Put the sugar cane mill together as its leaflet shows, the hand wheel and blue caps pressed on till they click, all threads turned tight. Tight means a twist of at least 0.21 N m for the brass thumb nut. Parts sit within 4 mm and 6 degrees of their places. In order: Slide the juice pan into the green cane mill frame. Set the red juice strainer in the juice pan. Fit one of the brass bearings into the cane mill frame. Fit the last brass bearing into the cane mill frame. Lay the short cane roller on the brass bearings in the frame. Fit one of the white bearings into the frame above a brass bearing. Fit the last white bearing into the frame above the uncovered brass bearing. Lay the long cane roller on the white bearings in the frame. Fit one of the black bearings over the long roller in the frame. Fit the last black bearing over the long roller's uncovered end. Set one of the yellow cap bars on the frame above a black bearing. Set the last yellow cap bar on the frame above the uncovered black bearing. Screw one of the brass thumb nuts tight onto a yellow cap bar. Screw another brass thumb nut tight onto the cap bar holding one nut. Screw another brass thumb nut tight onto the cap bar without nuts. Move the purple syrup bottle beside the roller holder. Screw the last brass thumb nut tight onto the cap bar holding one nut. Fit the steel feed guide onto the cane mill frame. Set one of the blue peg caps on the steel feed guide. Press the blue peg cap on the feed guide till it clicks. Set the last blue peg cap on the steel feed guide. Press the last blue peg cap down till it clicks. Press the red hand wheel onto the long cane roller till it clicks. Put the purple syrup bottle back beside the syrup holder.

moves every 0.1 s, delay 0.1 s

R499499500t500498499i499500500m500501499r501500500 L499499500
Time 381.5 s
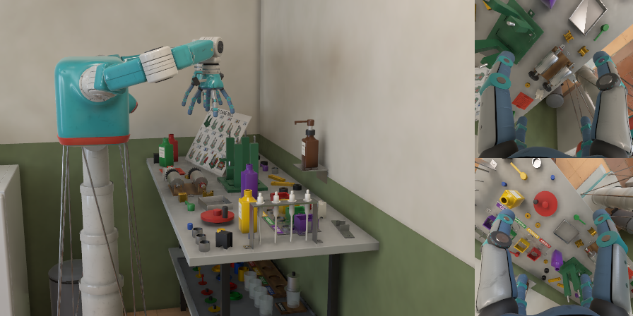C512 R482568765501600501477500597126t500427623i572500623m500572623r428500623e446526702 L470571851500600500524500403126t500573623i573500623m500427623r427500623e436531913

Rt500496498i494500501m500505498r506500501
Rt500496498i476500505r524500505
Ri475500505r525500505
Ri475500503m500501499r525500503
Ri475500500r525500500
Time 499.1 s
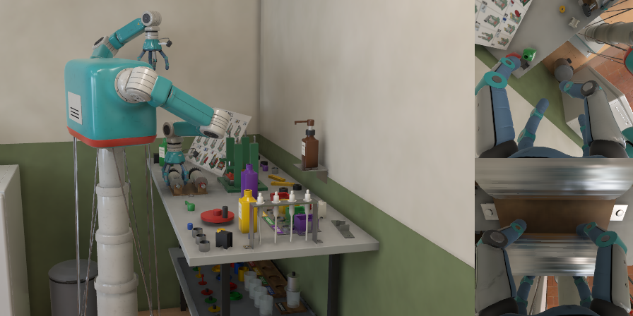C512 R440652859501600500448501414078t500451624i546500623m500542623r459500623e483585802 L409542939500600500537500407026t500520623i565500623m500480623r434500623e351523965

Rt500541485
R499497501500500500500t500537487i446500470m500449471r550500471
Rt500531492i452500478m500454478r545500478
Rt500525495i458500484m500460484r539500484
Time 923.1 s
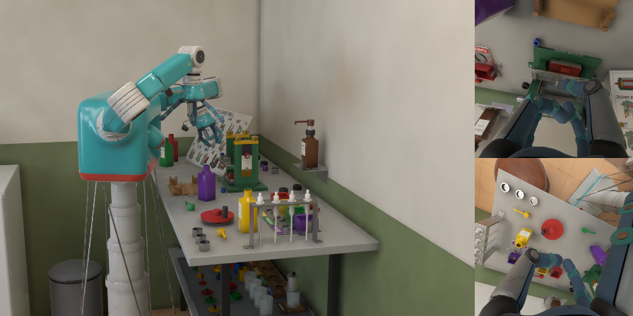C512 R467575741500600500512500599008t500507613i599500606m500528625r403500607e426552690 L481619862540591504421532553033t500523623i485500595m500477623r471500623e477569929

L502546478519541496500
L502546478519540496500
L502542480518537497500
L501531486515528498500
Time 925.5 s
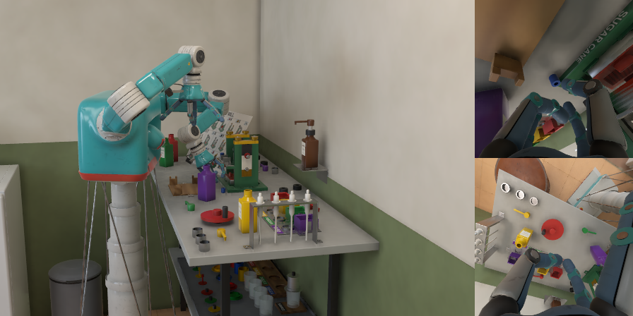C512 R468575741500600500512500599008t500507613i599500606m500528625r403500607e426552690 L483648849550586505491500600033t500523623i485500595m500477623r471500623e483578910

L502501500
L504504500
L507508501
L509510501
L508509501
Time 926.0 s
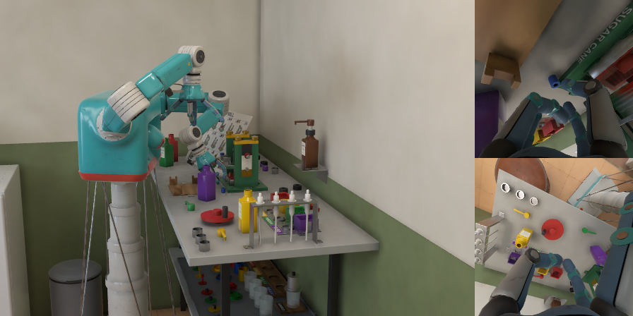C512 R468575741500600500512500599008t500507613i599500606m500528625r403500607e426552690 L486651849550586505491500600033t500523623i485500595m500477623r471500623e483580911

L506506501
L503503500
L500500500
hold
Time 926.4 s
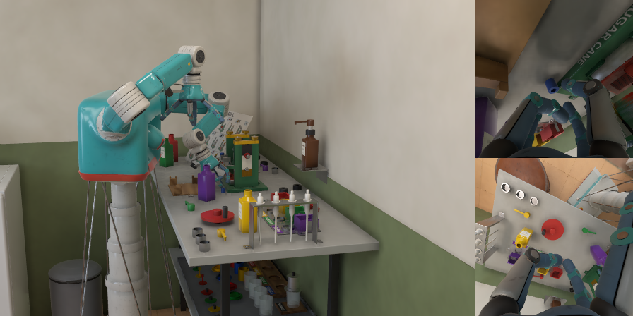C512 R468575741500600500512500599008t500507613i599500606m500528625r403500607e426552690 L488653850550586505491500600033t500523623i485500595m500477623r471500623e482581911

hold
L500501500
L501504500
L503507500
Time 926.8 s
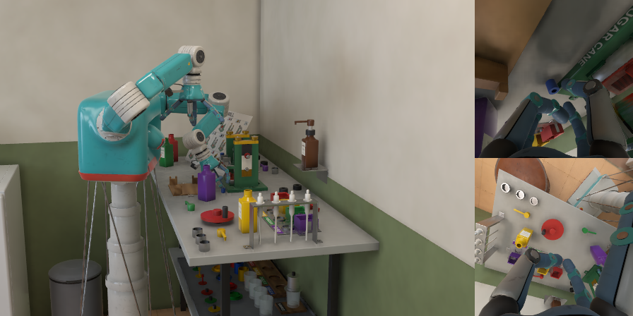C512 R468575741500600500512500599008t500507613i599500606m500528625r403500607e426552690 L489655850550586505491500600033t500523623i485500595m500477623r471500623e482581911

L504508501
L503507500
L502504500
hold
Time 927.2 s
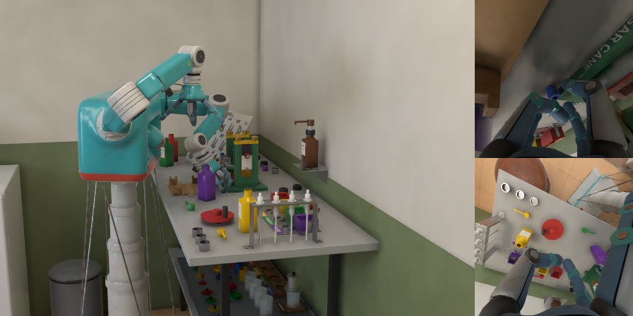C512 R468575741500600500512500599008t500507613i599500606m500528625r403500607e426552690 L490658850550586505491500600033t500523623i485500595m500477623r471500623e482583911

hold
L499499500
hold
Lt500494501m500504501
Lt500495502
Lt500494501
Lt500492499m500504501
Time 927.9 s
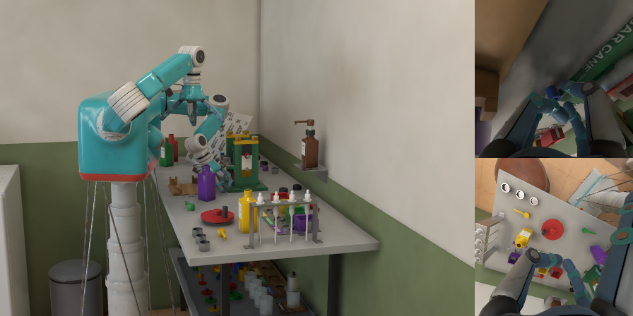C512 R468575741500600500512500599008t500507613i599500606m500528625r403500607e426552690 L490658850550586505491500600026t500519625i485500595m500479624r471500623e482583911

Lm500504500
Lm500505500
Lm500506499
Lm500506499
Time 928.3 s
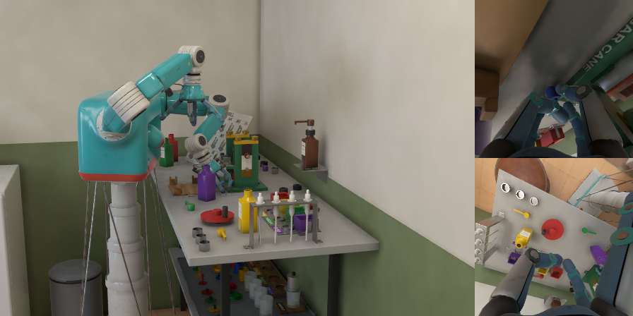C512 R468575741500600500512500599008t500507613i599500606m500528625r403500607e426552690 L490658850550586505491500600015t500512624i485500595m500483625r471500623e482583911

Lt500499499m500507498
Lt500498499m500507497
Lt500496498
Lt500495498
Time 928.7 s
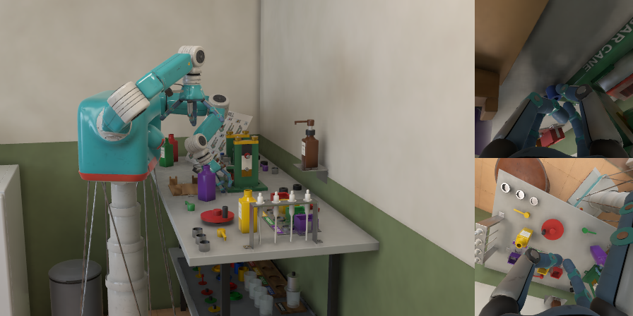C512 R468575741500600500512500599008t500507613i599500606m500528625r403500607e426552690 L490658850550586505491500600013t500513624i485500595m500487624r471500623e482583911

Lt500493497
L499498500t500492496
L497494500
L494489500
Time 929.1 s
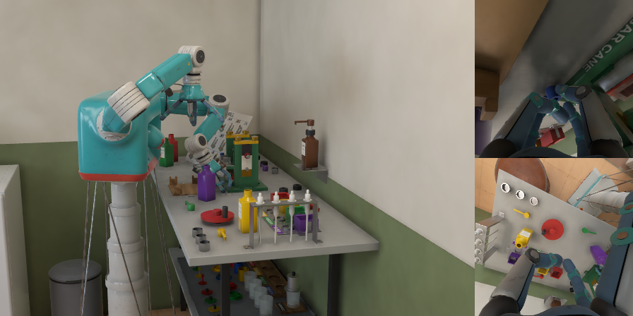C512 R468575741500600500512500599008t500507613i599500606m500528625r403500607e426552690 L490658850550586505491500600013t500511623i485500595m500485624r471500623e482583911

L491483500
L488479500
L489481499
L492486499
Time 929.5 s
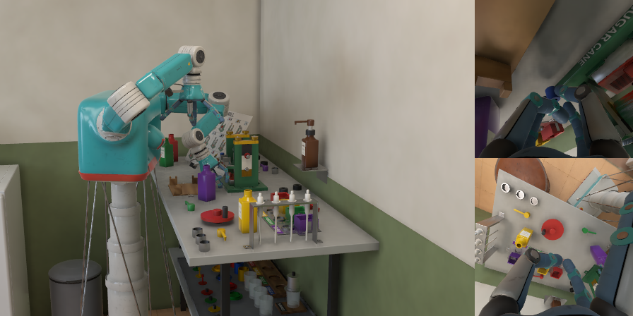C512 R468575741500600500512500599008t500507613i599500606m500528625r403500607e426552690 L486650850550586505491500600012t500511623i485500595m500485625r471500623e483578911

L496492500
hold
hold
hold
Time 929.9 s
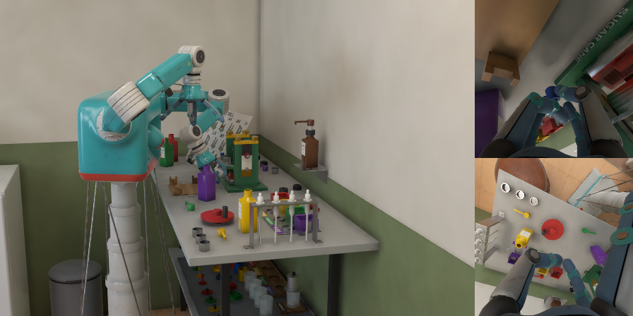C512 R468575741500600500512500599008t500507613i599500606m500528625r403500607e426552690 L485648850550586505491500600012t500511623i485500595m500485625r471500623e483577911

Rm500515499
hold
Rm500515499 L499499500
Rm500511498
Rm500507499
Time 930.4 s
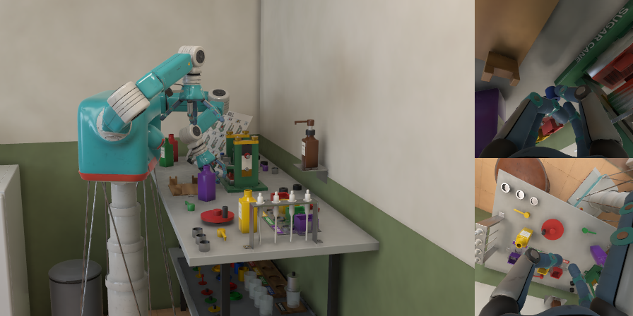C512 R468575741500600500512500599023t500507613i599500606m500544624r403500607e426552690 L485648850550586505491500600012t500511623i485500595m500485625r471500623e483577910

hold
hold
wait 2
L501494496494498499500
L503488491487494498500
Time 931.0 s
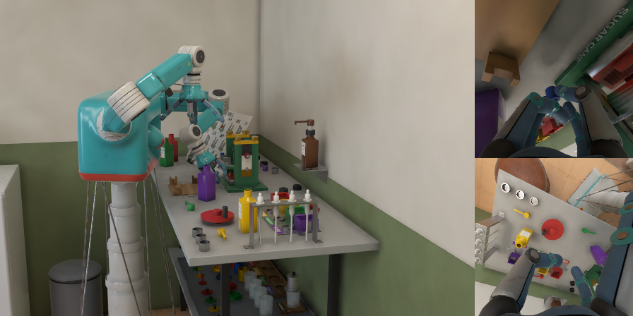C512 R468575741500600500512500599027t500507613i599500606m500547623r403500607e426552690 L485648849550586504491501600012t500511623i485500595m500485625r471500623e482577911

L506481486479489498500e496509517
L509475481471485497500e495512522
L511471478465484498500
L511470477463484501500
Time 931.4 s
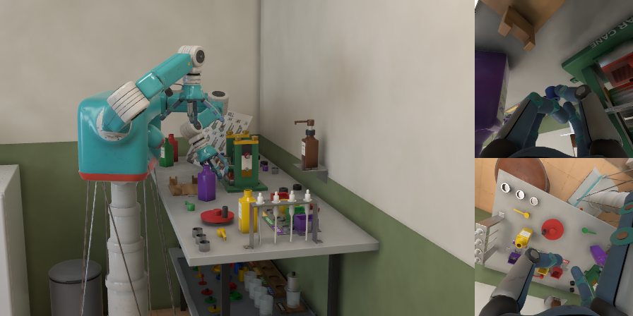C512 R468575741500600500512500599027t500507613i599500606m500547623r403500607e426552690 L489638841555581479472542586012t500511623i485500595m500485625r471500623e480581920

L511469477462484504500
L511471477462486506500
L512476476462487508500
L512483476462489510500
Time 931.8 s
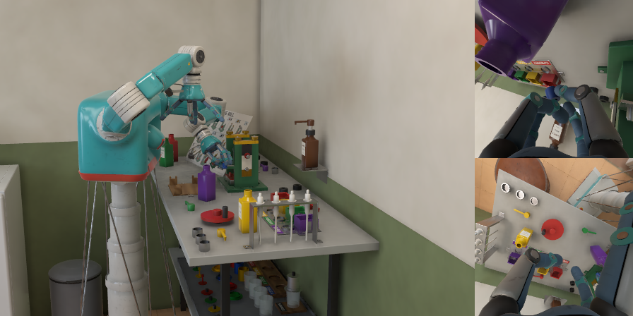C512 R468575741500600500512500599027t500507613i599500606m500547623r403500607e426552690 L493627831557567452454574549012t500511622i485500595m500485625r471500623e476592928

L511490476462491513500
L512495476462493515500
L512498476463495517500
L511499476464497518500e471558492
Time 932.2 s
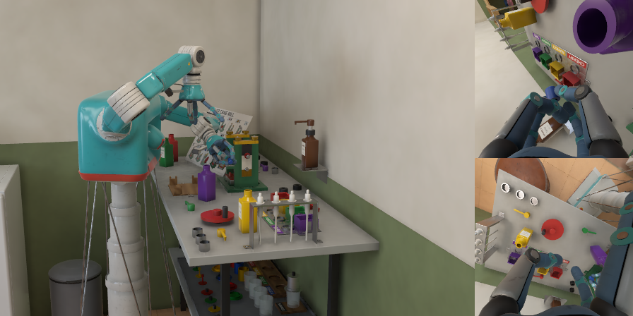C512 R468575741500600500512500599027t500507613i599500606m500547623r403500607e426552690 L499623820554544428435576498012t500511622i485500595m500485625r471500623e468613930

L511499477466500519500e465563482
L511499479469501518500e464557476
L509498484475501514500e476535480
L506498490484502510500e489515488
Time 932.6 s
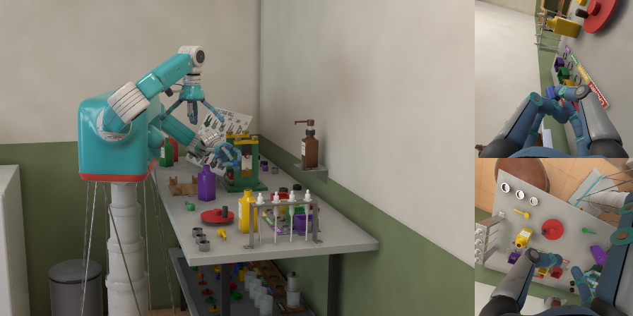C512 R468575741500600500512500599027t500507613i599500606m500547623r403500607e426552690 L504624810545519413418546467012t500511622i485500595m500485625r471500623e455634922

L503499495492501505500e496505495
Le499502498
hold
hold
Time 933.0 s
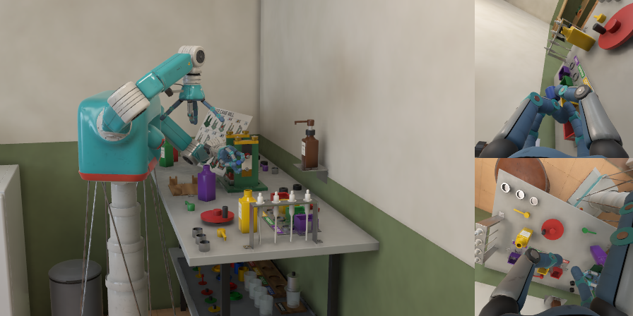C512 R468575741500600500512500599027t500507613i599500606m500547623r403500607e426552690 L505624808543512411415537463012t500511622i485500595m500485625r471500623e454636921

R503502504502507500500i501500499
R508507510506516501500
R514513517510527503500
R519518522512535504500
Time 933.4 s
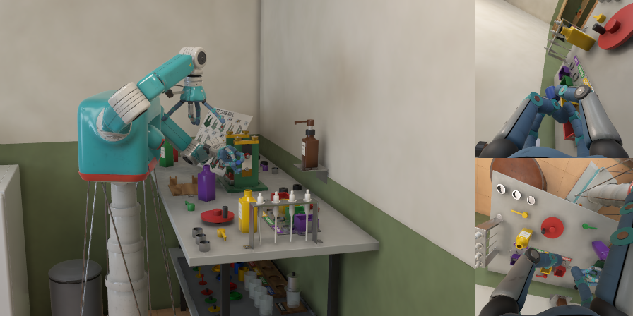C512 R470577744499600506528494596027t500507613i599500606m500547623r403500607e428553690 L505623808543512411415537463012t500511622i485500595m500485625r471500623e454636921

R522520525514541506500
R523521526515543509500
R523521527515543512500e511508502
R523521527515542514500
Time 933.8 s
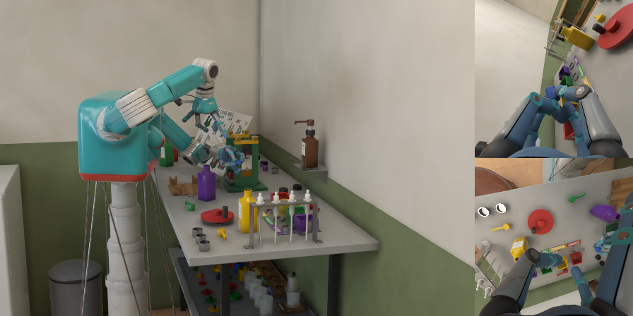C512 R480586755498596528578484560027t500507613i599500605m500548623r403500607e433557691 L505623808543512411415537463012t500511622i485500595m500485625r471500623e454636921

R523521527515541516500
R523522527515540519500
R523522527515539522500
R523522527514538524500
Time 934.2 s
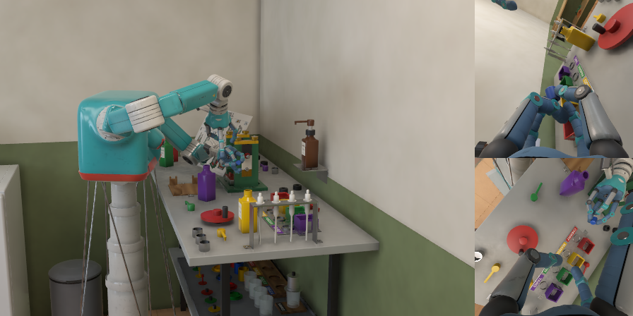C512 R490596767497586550600502502027t500507613i599500605m500548623r403500607e440563693 L505623808543512411415537463012t500511622i485500595m500485625r471500623e454635921

R522521527514536526500
R522521527514534527500e517514509
R522521527514532529500e516516509
R520520527513529529500
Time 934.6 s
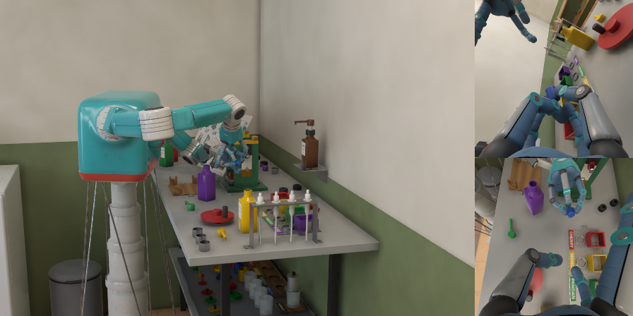C512 R501605780496572569579544458027t500507613i599500605m500548623r403500607e447570697 L505624808543512411415537463012t500511622i485500595m500485625r471500623e454636921

R514518528510522524500
R507514529507514516500
R500510530504507507500
R496507528
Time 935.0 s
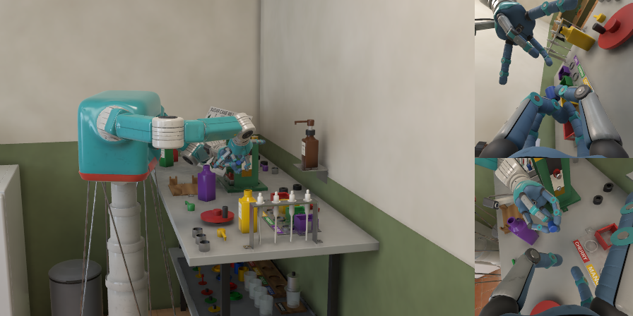C512 R506613792497561579547571448027t500507613i599500605m500548623r403500607e454577702 L505623808543512411415537463012t500511622i485500595m500485625r471500623e454636921

R495504521
R496502514500500500500
R497500507
R498499502
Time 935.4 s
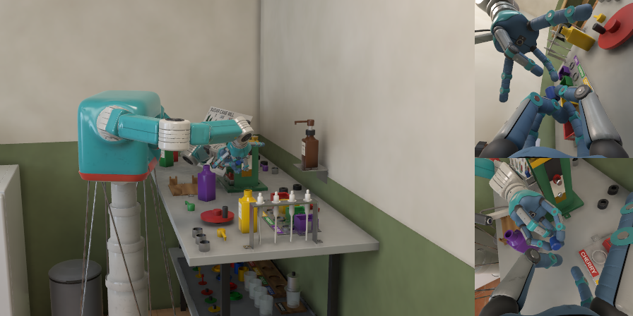C512 R505615801497560580546572448027t500507613i599500605m500548623r403500607e457578705 L505623808543512411415537463012t500511622i485500595m500485625r471500623e454636921

hold
hold
R498499502
R497499505
R495499508
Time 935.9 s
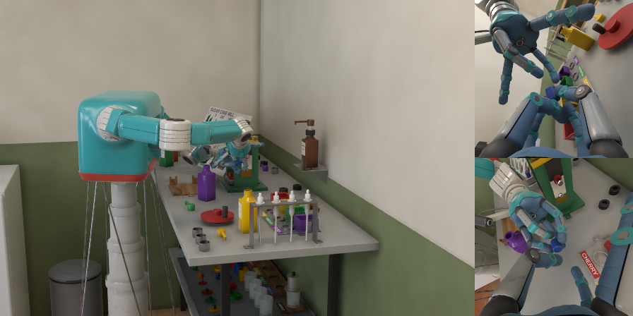C512 R504615801497560580546572448027t500507613i599500605m500548623r403500607e457578705 L505623808543512411415537463012t500511622i485500595m500485625r471500623e454636921

R494500510
R495500509501500500500
R496499507
hold
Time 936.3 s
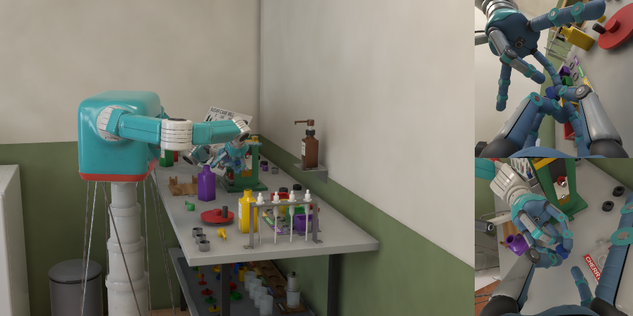C512 R503616805497559580546572448027t500507613i599500605m500548623r403500607e458578706 L505623808543512411415537463012t500511622i485500595m500485625r471500623e454636921

hold
hold
R499499502
R499500505
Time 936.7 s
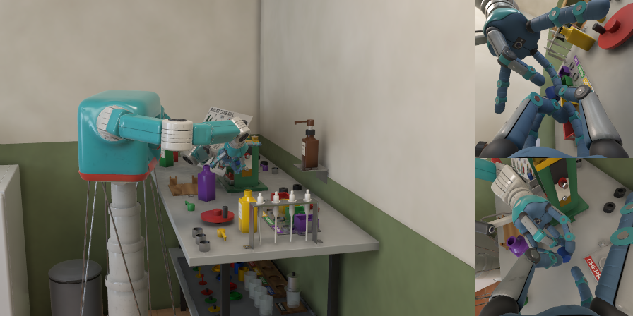C512 R502616806497559580546572448027t500507613i599500605m500548623r403500607e458578706 L505623808543512411415537463012t500511622i485500595m500485625r471500623e454636921

R498501507
R498501508
R498502507
R499502505
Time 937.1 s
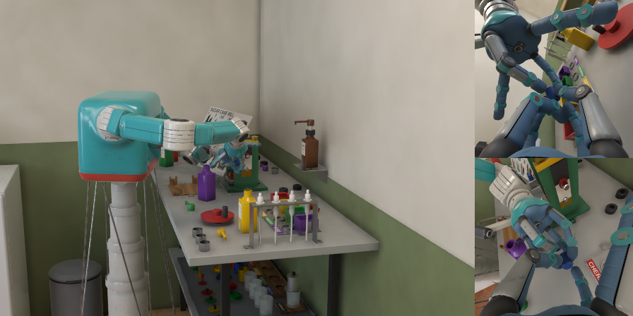C512 R502617809497559580546572448027t500507613i599500605m500548623r403500607e460579708 L505623808543512411415537463012t500511622i485500595m500485625r471500623e454636921

R500502502
R500502501e501497501
R500501500e501496501
Re500499500
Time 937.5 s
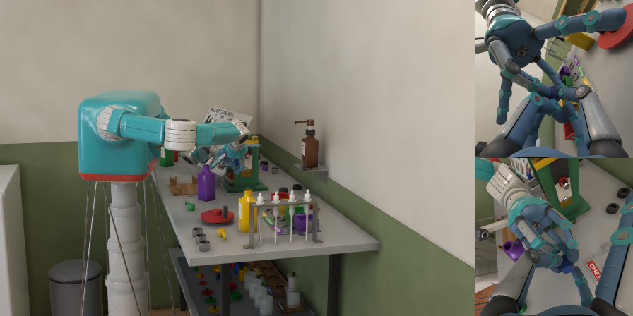C512 R502618810497559580546572448027t500507613i599500605m500548623r403500607e461578709 L505623808543512411415537463012t500511622i485500595m500485625r471500623e454635921

hold
hold
Rm500492500
Rm500495501
Rm500495501
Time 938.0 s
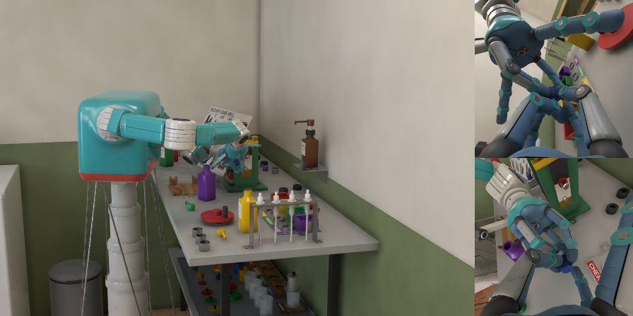C512 R502618809497559580546572448025t500507613i599500605m500545623r403500607e460578709 L505624808543512411415537463012t500511622i485500595m500485625r471500623e454635921

Rm500495501
Rm500495501
Rm500494500
Rm500494500
